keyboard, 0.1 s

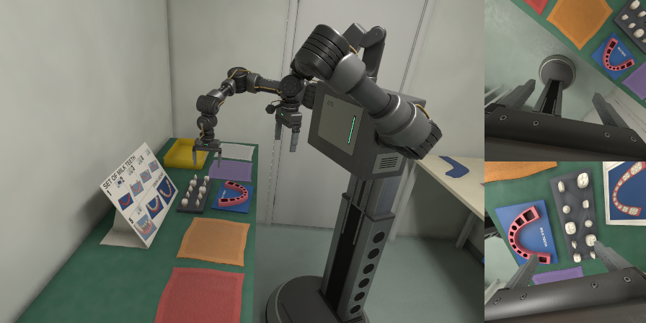R -136 605 1242, 0 100 0, -100 0 8, 106. L 178 375 978, 0 100 0, -33 0 94, 110. Base. Camera 1588, 2 43 90, 100 -6 0

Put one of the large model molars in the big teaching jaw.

R> a1 f10 s1 q1 x25
